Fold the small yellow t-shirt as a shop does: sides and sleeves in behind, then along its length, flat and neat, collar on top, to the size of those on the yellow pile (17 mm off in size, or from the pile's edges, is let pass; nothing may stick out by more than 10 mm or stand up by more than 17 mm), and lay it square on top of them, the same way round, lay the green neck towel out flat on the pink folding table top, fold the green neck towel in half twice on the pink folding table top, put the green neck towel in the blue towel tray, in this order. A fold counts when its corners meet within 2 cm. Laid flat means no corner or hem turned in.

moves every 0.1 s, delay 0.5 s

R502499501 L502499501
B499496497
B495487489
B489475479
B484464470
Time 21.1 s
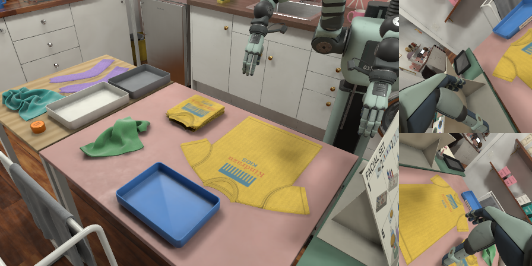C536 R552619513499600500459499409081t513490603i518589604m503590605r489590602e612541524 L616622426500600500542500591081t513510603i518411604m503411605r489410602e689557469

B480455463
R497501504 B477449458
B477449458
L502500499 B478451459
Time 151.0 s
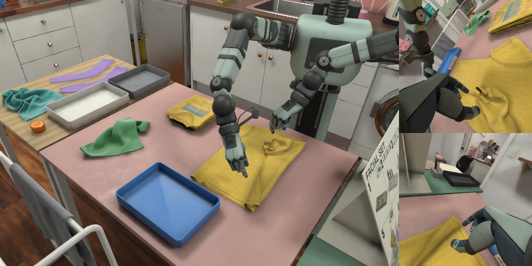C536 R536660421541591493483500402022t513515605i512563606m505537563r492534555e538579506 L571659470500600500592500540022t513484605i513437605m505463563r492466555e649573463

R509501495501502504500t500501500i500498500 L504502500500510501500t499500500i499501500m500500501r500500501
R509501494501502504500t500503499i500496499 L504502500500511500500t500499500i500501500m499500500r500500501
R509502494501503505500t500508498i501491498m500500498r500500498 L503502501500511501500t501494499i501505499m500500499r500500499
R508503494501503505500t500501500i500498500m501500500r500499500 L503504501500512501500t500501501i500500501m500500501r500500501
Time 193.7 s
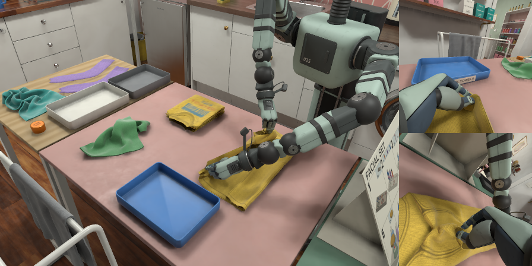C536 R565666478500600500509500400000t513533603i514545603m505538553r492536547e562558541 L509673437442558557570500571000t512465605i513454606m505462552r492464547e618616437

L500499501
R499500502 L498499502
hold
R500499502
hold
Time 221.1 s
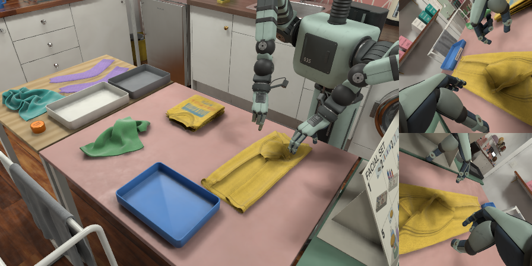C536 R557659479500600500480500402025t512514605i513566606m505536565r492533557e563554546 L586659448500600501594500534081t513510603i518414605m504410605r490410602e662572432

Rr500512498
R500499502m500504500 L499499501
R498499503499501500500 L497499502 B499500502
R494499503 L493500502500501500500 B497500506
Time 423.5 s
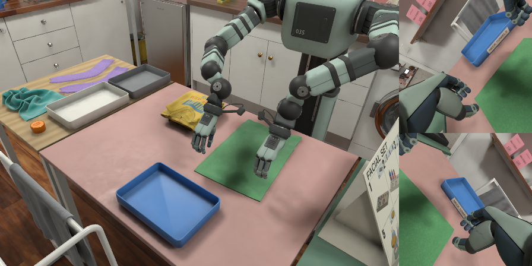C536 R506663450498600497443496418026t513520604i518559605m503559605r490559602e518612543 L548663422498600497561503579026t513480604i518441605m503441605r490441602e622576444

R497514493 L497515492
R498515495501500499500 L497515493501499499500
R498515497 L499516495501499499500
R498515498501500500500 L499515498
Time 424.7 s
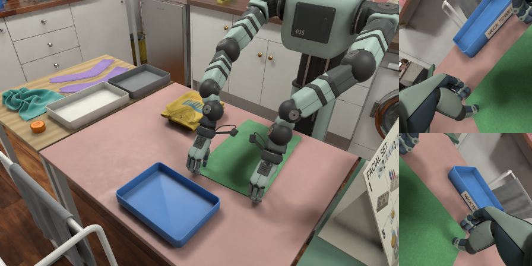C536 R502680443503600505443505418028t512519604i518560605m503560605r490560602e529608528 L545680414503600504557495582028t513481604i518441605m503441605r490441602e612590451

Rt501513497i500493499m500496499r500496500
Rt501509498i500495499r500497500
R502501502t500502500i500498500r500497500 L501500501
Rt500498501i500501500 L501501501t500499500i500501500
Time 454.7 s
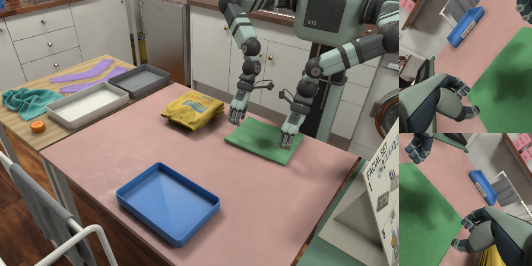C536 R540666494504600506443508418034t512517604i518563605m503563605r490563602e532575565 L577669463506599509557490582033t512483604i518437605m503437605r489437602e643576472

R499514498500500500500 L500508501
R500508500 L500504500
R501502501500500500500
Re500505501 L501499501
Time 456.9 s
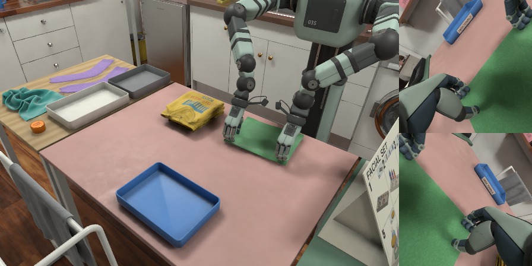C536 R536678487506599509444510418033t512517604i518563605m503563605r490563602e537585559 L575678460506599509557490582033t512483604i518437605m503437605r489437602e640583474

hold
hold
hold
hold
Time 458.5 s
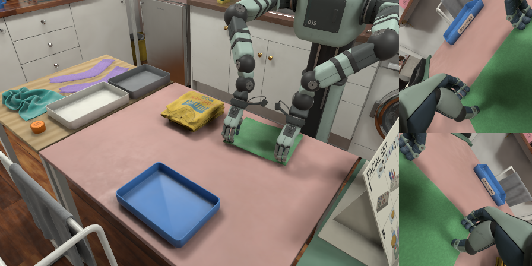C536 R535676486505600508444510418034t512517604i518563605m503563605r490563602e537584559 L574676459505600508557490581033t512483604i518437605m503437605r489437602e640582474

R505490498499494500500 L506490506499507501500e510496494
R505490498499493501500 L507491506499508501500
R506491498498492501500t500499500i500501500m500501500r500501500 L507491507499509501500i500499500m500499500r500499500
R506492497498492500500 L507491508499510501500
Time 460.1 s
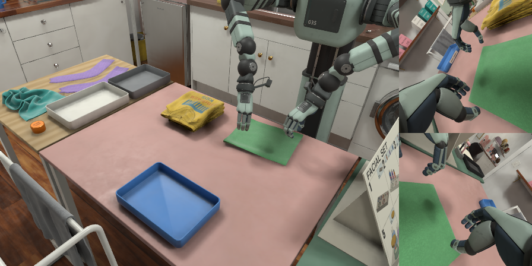C536 R545659479500600501489501401038t513514604i518564605m503565605r489565602e534573562 L586659470501600501593499538037t513486604i518436605m503435605r489435602e664567467

R511493493500488500500 L507494509500512500500
R512493493500489499500 L507493509500511500500
R512493493500489499500 L506493509500511500500
R513493493500488500500 L506494508500511500500
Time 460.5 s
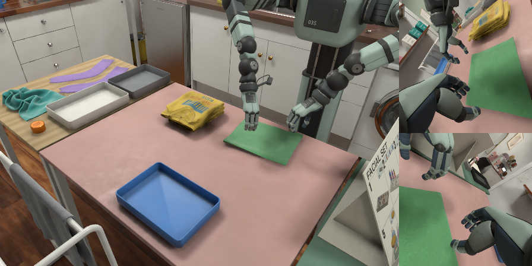C536 R549657477499600500505500400038t513514604i518564605m503565605r489565602e535572561 L589657473500600500598500518038t513486604i518436605m503435605r489435602e669566466

R514494492499488500500 L506494507500511499500
R515494492499488500500 L506494507500510499500
R514494492500488500500 L505494508500510500500
R514494491500489500500 L505494508501510500500
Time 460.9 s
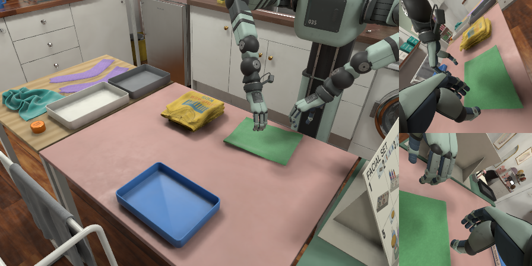C536 R554654473500600500523500403038t513514604i518564605m503565605r489565602e538571558 L592654477500600500600500499038t513486604i518436605m503435605r489435602e673564466

R515494491500489500500 L505494507500509500500
R515495492500489500500 L505495506500509500500
R515495492500489500500 L505495507500509500500
R514495492500490500500 L504495507500508500500
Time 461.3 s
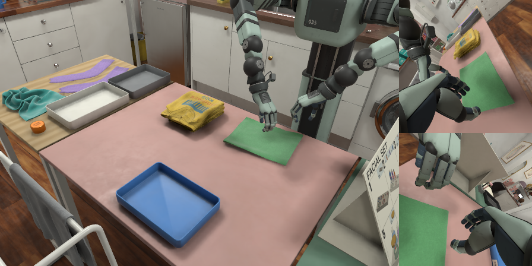C536 R561651468500600500542500409038t513514604i518564605m503565605r489565602e544570552 L595652480500600500598500481038t513486604i518436605m503435605r489435602e675562466

R514495492500490500500 L504496507500507500500
R514496492500490499500 L504496506500507500500
R513496493499490500500 L503496505500507500500
R512496494499491500500 L503496505500506499500
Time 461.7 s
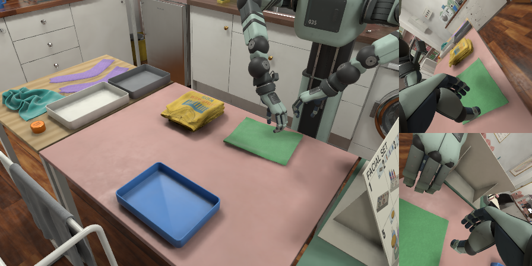C536 R566649464499600500556500417038t513514604i518564605m503565605r489565602e548570548 L597650482500600500595500468038t513486604i518436605m503435605r489435602e676560467

R511497494500492500500 L502496505500506499500
R511497494500493500500 L502497506500506500500
R510497495500494500500 L502497505500504500500
R506497499500496500500 L501498503500502500500
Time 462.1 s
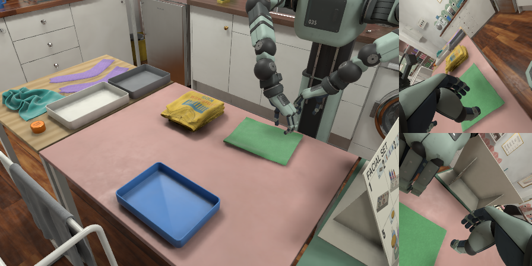C536 R573648460500600500568500427038t513514604i518564605m503565605r489565602e556573543 L599648484500600500591500458038t513486604i518436605m503435605r489435602e677559467

R502498502
R500499503
hold
hold
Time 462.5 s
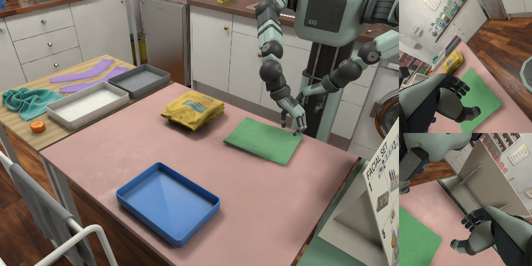C536 R578647456500600500578500437038t513514604i518564605m503565605r489565602e567578538 L600647486500600500586500449038t513486604i518436605m503435605r489435602e677557467

hold
R501499504
R500498505
L500499502
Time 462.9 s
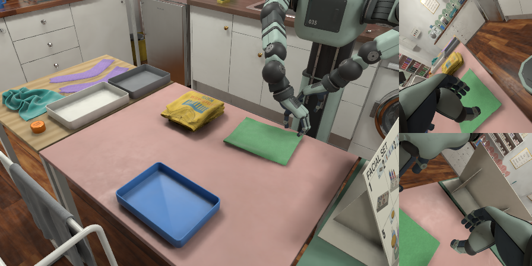C536 R579646455500600500579500439038t513514604i518564605m503565605r489565602e568579538 L600646486500600500585500448038t513486604i518436605m503435605r489435602e676557467

hold
hold
hold
R501501503e502507499 L500501501e500506500
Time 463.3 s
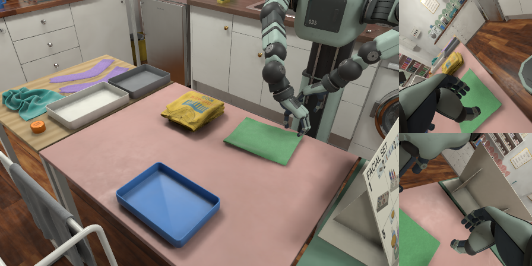C536 R580646455500600500579500439038t513514604i518564605m503565605r489565602e568579538 L600646486500600500585500448038t513486604i518436605m503435605r489435602e676557467

R501507503e502512499 L500507501e500511500
R500514503e502518499 L500514502e499517499
R500520503e503524499 L500521502e498521499
R500526503e504530499 L500526501e497525499
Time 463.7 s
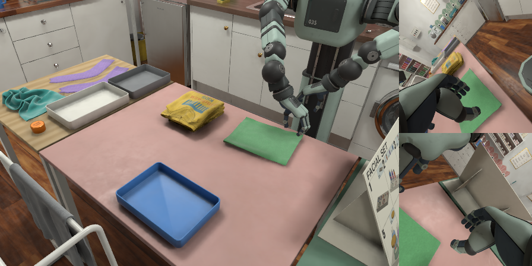C536 R579646456500600500579500439038t513514604i518564605m503565605r489565602e567578538 L600646487500600500585500448038t513486604i518436605m503435605r489435602e676557467

R500526502e504530499 L500526501e497525499
R500520502e503525499 L500521501e498522500
R500519503e502524499 L500520501e498522500
R500520503e502525500 L500520502e499523500
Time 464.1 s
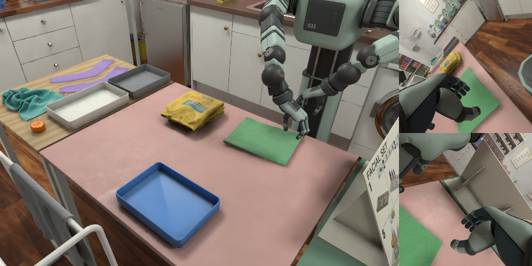C536 R579651456500600500579500439038t513514604i518564605m503565605r489565602e567582538 L600651487500600500585500448038t513486604i518436605m503435605r489435602e677561467

R500520503e502524500 L500520502e499523500
R501517503e501522500 L500518501e499521500
R501511503e500516500 L500511501e500516501
hold
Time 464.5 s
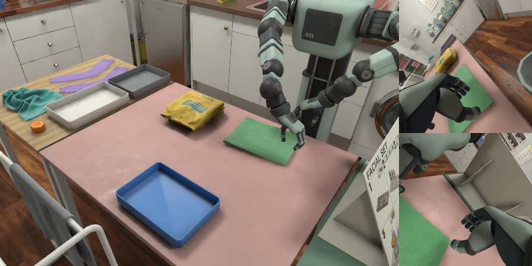C536 R579662455500600500579500439038t513514604i518564605m503565605r489565602e568593538 L600662486500600500585500448038t513486604i518436605m503435605r489435602e676572467

hold
R500499503 L500500502
hold
hold
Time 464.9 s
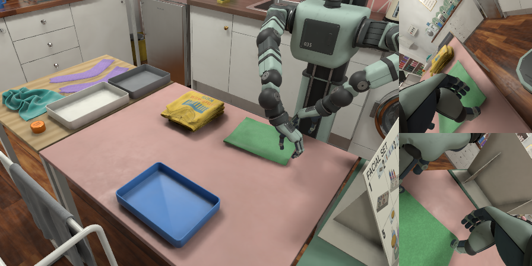C536 R579671456500600500579500439038t513514604i518564605m503565605r489565602e567603538 L600671486500600500585500448038t513486604i518436605m503435605r489435602e677583467

L500500502
R502499506 L502499504 B503500500
R504499509 L504499507 B506501500
R504499510 L504500509 B509501501
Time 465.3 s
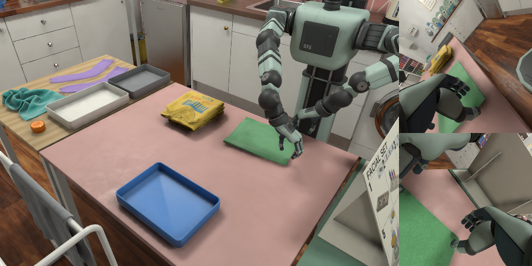C536 R579671456500600500579500439038t513514604i518564605m503565605r489565602e567603538 L600671487500600500585500448038t513486604i518436605m503435605r489435602e677583467

R505500511 L505500509 B511501501
R506499512 L506499510500501500500 B513501501
R506498511 L506499511 B512501501
R504499509 L505500509 B509501501
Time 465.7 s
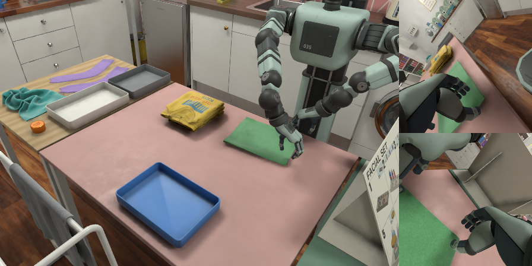C536 R580671456499600500579500439038t513514604i518564605m503565605r489565602e564601538 L600671487500600500585500448038t513486604i518436605m503435605r489435602e677583466

R503499508 L504499507 B506501500
hold
hold
R501499502
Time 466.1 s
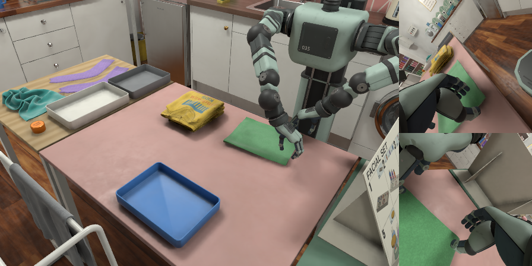C536 R579671456500600500579500439038t513514604i518564605m503565605r489565602e556597536 L600671486500600501585500447038t513486604i518436605m503435605r489435602e676583463

hold
hold
hold
hold
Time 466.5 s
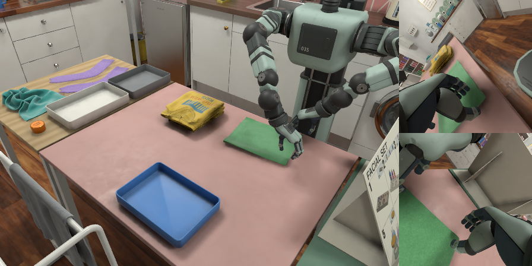C536 R579671456500600500579500439038t513514604i518564605m503565605r489565602e554596535 L600671486500600500585500447038t513486604i518436605m503435605r489435602e676582461

hold
R498502502502500503500 L497502501502500503500
R496506501504499506500t500501500i500499500m500499500r500499500 L494506500504501506500t500499500r500501500
R496509500505499507500 L494509499504501508500i500501500m500501500
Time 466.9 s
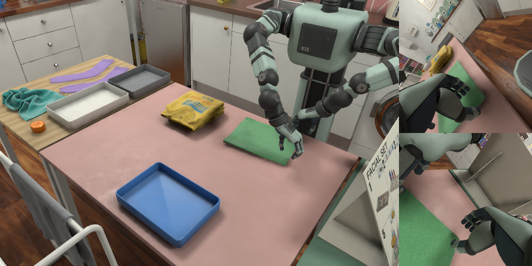C536 R579671456500600500579500439038t513514604i518564605m503565605r489565602e554596535 L600671486500600501585500447038t513486604i518436605m503435605r489435602e676582461

R497510501505499506500 L495510500504501507500
R498510502503500504500 L497511500503500505500
R499510502502500503500 L498511501501500503500
R499510502 L499510502500500502500
R501509502 L500509502
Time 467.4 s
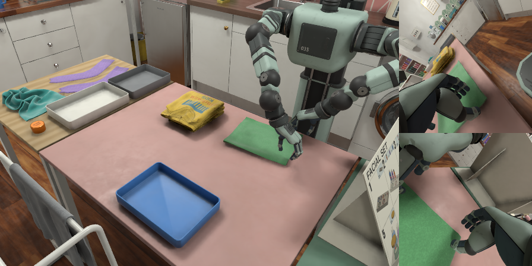C536 R578673456494600504580507440037t513515604i518564605m503564605r490565602e559597533 L598673486494600504584507447037t513486604i518436605m503435605r489435602e677587460

R501505502 L500505501
hold
hold
hold
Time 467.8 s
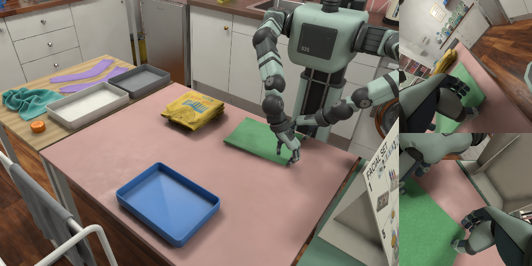C536 R577678456488599509579515441036t513515604i518564605m503564605r490564602e564601531 L597678486488599508583515447036t513485604i518437605m503436605r489436602e677591460

Ri500501501
hold
Ri500502501 L499500501
hold
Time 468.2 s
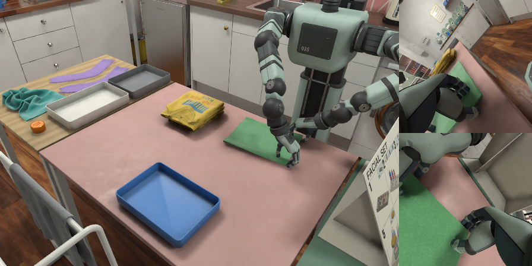C536 R577680456488599509579515441036t513515604i518563605m503564605r490564602e564602531 L597680486487599508583515447036t513485604i518437605m503436605r489436602e677592459

R499501503
hold
Rt499500500i500502500
Rt500501500i499500500m500499500r500499500 L499500501501500500500t500498500i500501500m500501500r500503500
R499501503501500501500 L499500501501500501500t500493499i500504499m500502499r500506500
R499501503501500502500i500499500m500501500r500497500 L499500502t499500500i499500500m500501500r500502500
Rt500507499i500495499m500499500r500494500 L499500502500500501500t500494500i500503500m500502500r500503500
R498502504501500501500t501514497i500491498m500497499 L499500502501500501500t501489498i500506499m500504499r500503500
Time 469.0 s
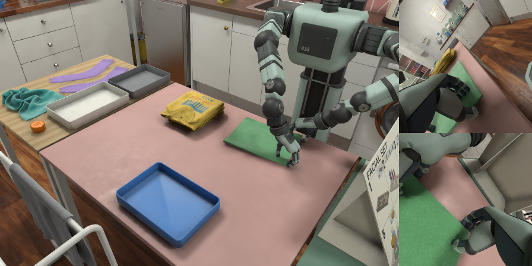C536 R577680456488599509579515441036t513515604i518563606m503564605r490564602e564602531 L597680486487599508583515447036t513485604i518437605m503436605r489436602e676592459

R498502504501500501500t501517496i500489498m500495499 L499500502t501484496i500510498m500505499
R498501503501500501500t501514496m500495499r500497500 L499500502500500501500t501486496i500509498m500506499r500504500
R499500503501500501500t501510498i500494499m500496500r500497500 L499500502500500501500t500492498r500504500
R500499503501500502500i500495499m500496500r500496500 L499500502501500501500i500505500m500504500r500504500
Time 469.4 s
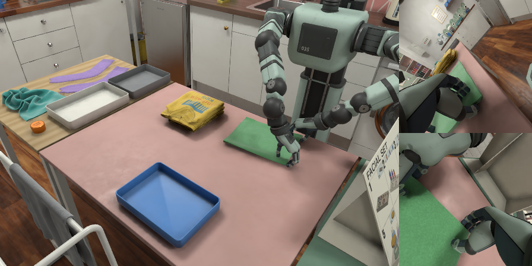C536 R577680456487599509579516441034t513517604i517563605m503563605r490561602e565602530 L596680486485599509583517447031t513482604i517438605m503438605r489440602e676593459

R500499503i500495499 Lt500499500i500503500m500502500r500503500
Rt500506499i500494499m500496500r500497500 L500500501500500501500t500496499i500504500m500503500r500503500
R499499502500500501500t500504499r500497500 L500500501500500501500t500498500i500502500r500503500
R499500503t500507498i500493499m500497500r500497500 L499500502501500501500t500495499i500504499m500503500
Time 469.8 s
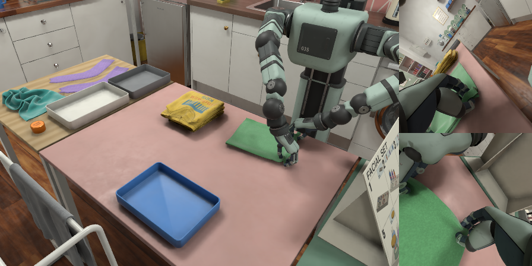C536 R576680456486598511579518441013t514530601i517554604m503558604r490557602e565602530 L596680487484598510583519447011t514468601i517446604m503443604r489444602e677594459

R499500503501500501500t500506498m500497499r500497500 Lt500496499r500503499
Rt500508498i499492498m500497499 Lt500492498i500506499m500504500
R499500502501500501500m500496499r500498500 L499500502501500501500
R498500503t500509497i499492497r500498500 Lt500491497r500502500
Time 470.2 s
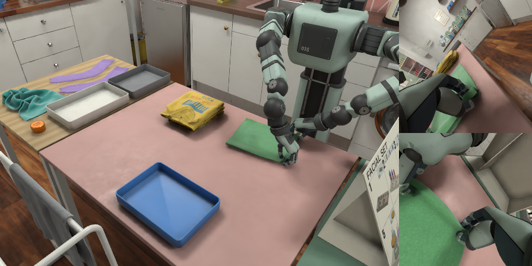C536 R576680457483598512579520442009t514532602i518553604m503555604r490553602e566601530 L595680487482598511582521447008t514468602i518449604m503446604r489448603e677594459

R499500503500500501500i500491497 L500500501500500501500t500490496i499507498m500504499r500503500
R499500503500500501500m500496499r500498500 L500500501500500501500m501505499r500503500
R499500503501500501500t500509497 L499501502t500490496
L499501502501500501500
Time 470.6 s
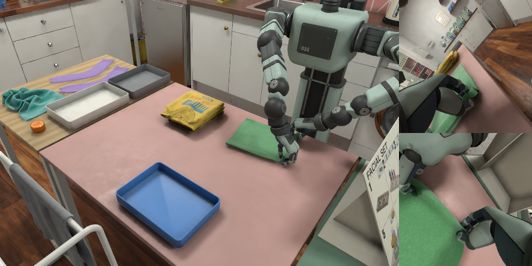C536 R576680457482597513578522442007t514533602i517552605m503553604r490550602e567602530 L595680487481597512582522447005t514467602i518450604m503448604r489450602e677595459

R499500502500500501500 Lt501489496i500507498r500502500
R499500502500500501500i499491497 L500500501
R499500502501500501500t500510496 L500500502500500501500m500504499
Lt500488496i500508498r501502500
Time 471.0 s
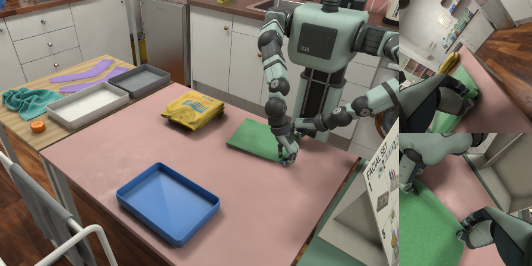C536 R576680457481597514578524442006t514533602i518552605m503552604r489548603e567601530 L595680487480597513582524448004t514467603i517451604m503450605r489452602e678595459

R499500502
L500500501i500508497m500504498
Lt500487495i500509497m500505498r500502499
Ri500490497
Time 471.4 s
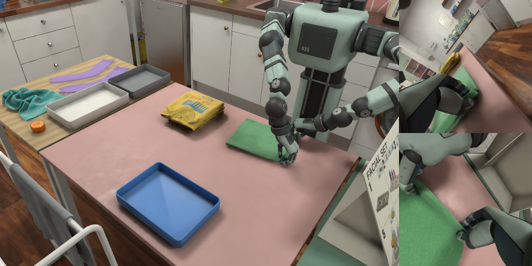C536 R575680457480597515578526443006t514533602i517551605m503552604r489548603e569602529 L594680487478597514581526448003t514467603i517451605m504451605r489453602e678596459

hold
Lr500502500
R499500503m500496499r500499500
R499498503 L499498502
R499496503 L499496502500500499500
R499494502499500499500 L499494502
R499492502 L498493502499500499500
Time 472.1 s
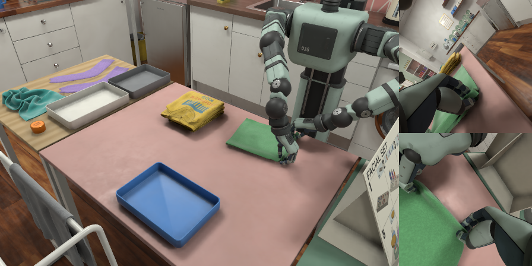C536 R575680457479597516578526443006t514533602i517551605m503552604r489548603e569602529 L594680487478597514581526448003t514467603i518452605m504452605r489455602e678596459

R499492503499500499500 L498492502
R499493503 L498492503499500499500m500504499
R499493503499500499500 L498493503
R499493503 L498493502t500486495
